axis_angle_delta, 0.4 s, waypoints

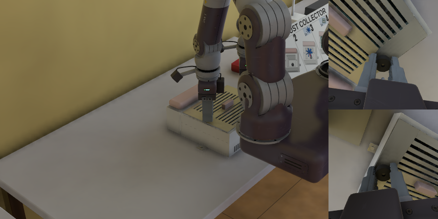R 311 -97 101, 1 1 -100, -60 80 0, 26. L 310 91 101, 0 0 -100, -59 81 0, 25. Base. Camera -544 1143 924, 60 -62 -51, -73 -68 -4

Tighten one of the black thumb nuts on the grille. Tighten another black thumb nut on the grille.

right position: 0.0 -0.1 0.0; rotation: 0.00 0.06 -1.00 0.8; gripper: 0.0
left position: 0.1 0.0 0.0; rotation: 0.15 -0.60 -0.79 1.2; gripper: 0.0
